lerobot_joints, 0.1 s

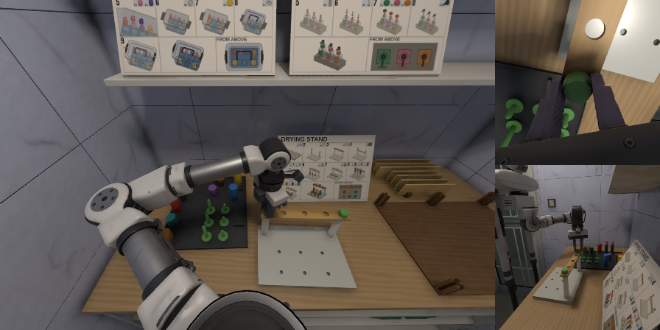R joints -54 91 77 132 81 99 165, 583 -68 170, 0 0 -100, -89 -45 0, 28. Torso joints 637. Base. Camera 255 -1 638, 76 -1 -65, -1 -100 0
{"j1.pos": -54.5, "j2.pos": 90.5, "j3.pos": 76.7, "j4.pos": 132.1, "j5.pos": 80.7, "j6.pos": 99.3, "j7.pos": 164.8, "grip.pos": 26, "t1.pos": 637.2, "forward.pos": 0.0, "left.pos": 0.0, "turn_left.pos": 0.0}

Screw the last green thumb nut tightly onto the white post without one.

{"j1.pos": -54.5, "j2.pos": 90.5, "j3.pos": 76.8, "j4.pos": 132.1, "j5.pos": 80.7, "j6.pos": 99.3, "j7.pos": 164.9, "grip.pos": 39, "t1.pos": 637.2, "forward.pos": -0.1, "left.pos": 0.1, "turn_left.pos": 0.0}
